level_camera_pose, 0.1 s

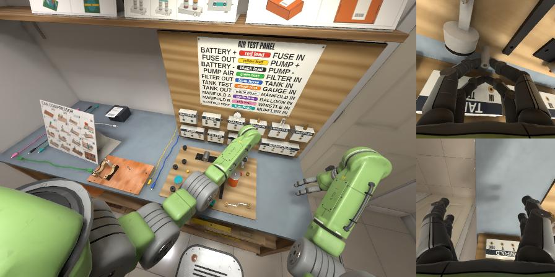R 452 595 240, 8 99 9, -99 6 15, 126, tips 18 -74 147, 18 74 147, -18 74 147, -18 -74 147. L 161 681 521, -5 91 40, -99 0 -13, 10, tips 18 12 146, 18 -14 146, -18 -6 146, -18 5 146. Base. Camera 743, 0 74 67, 100 0 0
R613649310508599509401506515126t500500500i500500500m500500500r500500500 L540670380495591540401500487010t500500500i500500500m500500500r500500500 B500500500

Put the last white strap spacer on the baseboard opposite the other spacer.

L536661380493592540401500483000t500489495i500516493m500514493r500486493
